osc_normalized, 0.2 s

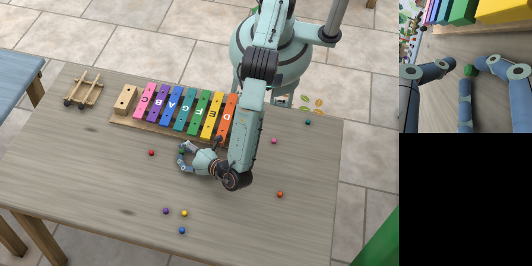R 450 -206 11, -44 -82 -36, 16 33 -93, 29, tips 0 -23 147, 20 11 146, -19 10 146. Base. Camera 1243 63 1235, -58 -16 -80, -26 97 0

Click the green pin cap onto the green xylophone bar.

[0.017, 0.036, 0.022, 0.009, -0.006, 0.000, 0.51, 0.000, -0.008, 0.000, 0.009, 0.008, 0.004, -0.009, 0.011, 0.000, 0.000, 0.000, 0.000]
